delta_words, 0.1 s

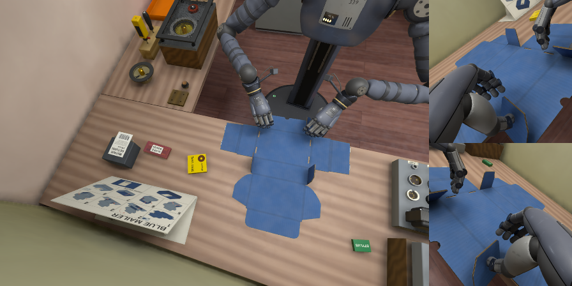R 144 868 474, 28 94 -17, 18 -23 -96, 40, tips 16 20 125, 21 75 126, 4 75 125, -12 75 122, -28 77 109. L 314 868 431, -32 95 -2, 62 22 75, 40, tips 17 -20 124, 21 -75 125, 4 -75 126, -12 -75 122, -28 -77 109. Base. Camera 929, -10 91 39, 99 11 0

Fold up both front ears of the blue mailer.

R right 20 down 20 near 6 close 1t501501500i500499500m500499500r500500500l500500500 L left 20 down 20 away 5 tipaway 0 close 1t500499501i500500500r500500500l500500500 B500500500
